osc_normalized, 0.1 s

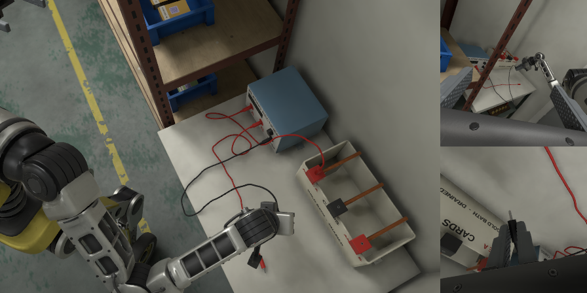R 220 -639 133, 39 -19 -90, -29 90 -32, 11. L 330 85 395, 8 -99 -7, -94 -9 32, 110. Base. Camera 5 -599 1027, 34 18 -92, 45 -89 -1

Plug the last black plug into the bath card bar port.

[0.045, -0.057, 0.044, 0.026, -0.088, -0.056, 1.00, 0.000, 0.000, 0.000, 0.000, 0.000, 0.000, -1.00, 0.000, 0.000, 0.000]
